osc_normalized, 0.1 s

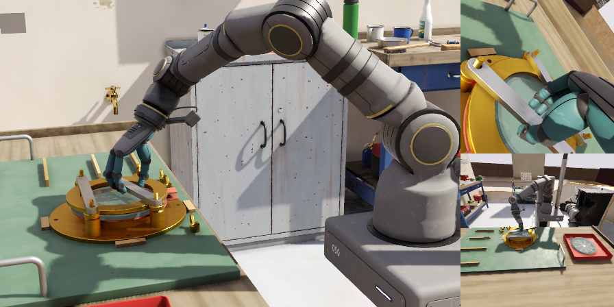R 483 -279 76, 2 0 -100, 94 34 2, 25, tips 13 20 104, 18 58 105, 3 58 105. Base. Camera 645 873 476, -28 -92 -29, -95 30 -1

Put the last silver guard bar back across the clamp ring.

[0.000, 0.000, 0.000, 0.000, 0.000, 0.000, 0.56, 0.000, 0.009, 0.000, 0.000, -0.011, 0.000, 0.000, -0.012, 0.000, 0.000, 0.000, 0.000]
